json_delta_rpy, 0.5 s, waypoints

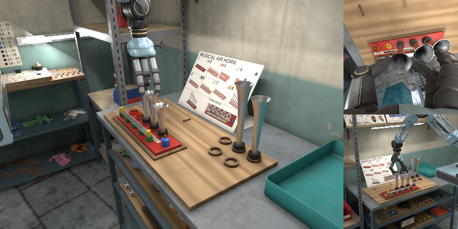R 627 285 226, 0 0 -100, -22 -97 0, 42, tips 0 -36 176, 30 94 176, 0 30 177, -30 98 175. Base. Camera 211 -593 523, 48 77 -42, 84 -54 -4

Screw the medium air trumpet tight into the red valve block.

{"arm": {"position": {"x": -2.8, "y": -0.6, "z": 2.0}, "rotation": {"roll": -0.2, "pitch": 0.1, "yaw": -31.2}, "grip": 0.17, "thumb": {"thumb_x": 0.0, "thumb_y": 15.5, "thumb_z": -3.9}, "index": {"index_x": 0.0, "index_y": 0.1, "index_z": -0.1}, "middle": {"middle_x": 0.0, "middle_y": -21.7, "middle_z": -7.0}, "ring": {"ring_x": 0.0, "ring_y": -0.4, "ring_z": 0.2}}, "base": {"forward": 0.1, "left": 0.0, "turn_left": 0.0}}
